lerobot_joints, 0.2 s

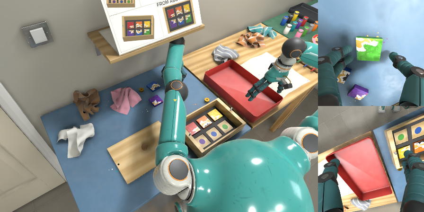R joints 152 99 -82 128 127 -104 -25, 351 -264 197, 0 0 -100, 0 100 0, 126, tips 0 -75 146, 12 74 147, -12 74 147. L joints 129 13 -69 9 -94 95 -102, 686 30 34, -1 -1 -100, -58 -81 1, 76, tips 0 47 146, 12 -46 147, -12 -46 147. Torso joints 313. Base. Camera -121 359 862, 60 -19 -78, -26 -97 3
{"right_j1.pos": 152.3, "right_j2.pos": 98.8, "right_j3.pos": -81.8, "right_j4.pos": 127.6, "right_j5.pos": 126.8, "right_j6.pos": -103.9, "right_j7.pos": -24.9, "right_grip.pos": 100, "right_thumb_x.pos": 0.0, "right_thumb_y.pos": -74.9, "right_thumb_z.pos": 145.6, "right_index_x.pos": 11.5, "right_index_y.pos": 73.6, "right_index_z.pos": 146.7, "right_middle_x.pos": -11.5, "right_middle_y.pos": 73.6, "right_middle_z.pos": 146.7, "left_j1.pos": 128.6, "left_j2.pos": 13.5, "left_j3.pos": -69.4, "left_j4.pos": 9.5, "left_j5.pos": -94.3, "left_j6.pos": 95.4, "left_j7.pos": -102.0, "left_grip.pos": 60, "left_thumb_x.pos": 0.0, "left_thumb_y.pos": 46.9, "left_thumb_z.pos": 145.6, "left_index_x.pos": 11.5, "left_index_y.pos": -45.8, "left_index_z.pos": 146.8, "left_middle_x.pos": -11.5, "left_middle_y.pos": -45.7, "left_middle_z.pos": 146.7, "t1.pos": 312.5, "forward.pos": 0.0, "left.pos": 0.0, "turn_left.pos": 0.0}

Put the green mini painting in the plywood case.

{"right_j1.pos": 152.4, "right_j2.pos": 98.9, "right_j3.pos": -81.7, "right_j4.pos": 127.5, "right_j5.pos": 126.9, "right_j6.pos": -104.0, "right_j7.pos": -25.0, "right_grip.pos": 100, "right_thumb_x.pos": 0.0, "right_thumb_y.pos": -74.9, "right_thumb_z.pos": 145.6, "right_index_x.pos": 11.5, "right_index_y.pos": 73.6, "right_index_z.pos": 146.8, "right_middle_x.pos": -11.5, "right_middle_y.pos": 73.6, "right_middle_z.pos": 146.8, "left_j1.pos": 129.4, "left_j2.pos": 12.2, "left_j3.pos": -69.8, "left_j4.pos": 7.0, "left_j5.pos": -94.6, "left_j6.pos": 95.4, "left_j7.pos": -103.2, "left_grip.pos": 60, "left_thumb_x.pos": 0.0, "left_thumb_y.pos": 46.7, "left_thumb_z.pos": 145.6, "left_index_x.pos": 11.5, "left_index_y.pos": -45.5, "left_index_z.pos": 146.7, "left_middle_x.pos": -11.5, "left_middle_y.pos": -45.5, "left_middle_z.pos": 146.7, "t1.pos": 311.4, "forward.pos": 0.0, "left.pos": 0.0, "turn_left.pos": 0.0}
